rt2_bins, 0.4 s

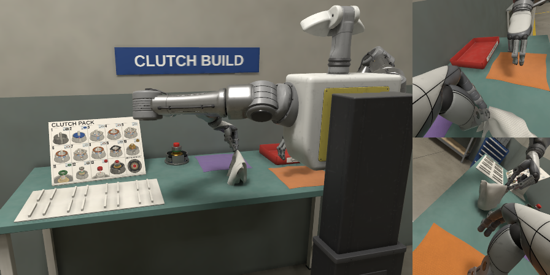R 450 -81 113, 0 0 -100, 10 99 0, 69, tips 12 8 134, 26 94 135, 7 93 136, -11 44 71. L 498 182 155, -27 -23 -93, -64 77 0, 0, tips 17 -43 133, 18 -59 134, 7 -48 68, -11 -47 60. Base. Camera -825 635 564, 94 -23 -25, -24 -97 0

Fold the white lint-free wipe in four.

0 128 128 128 128 128 128 86 128 128 128 128 128 128 128 128 128 128 128 128 148 107 104 139 115 127 255 128 128 127 128 128 128 128 128 128 128 128 128 128 128 128
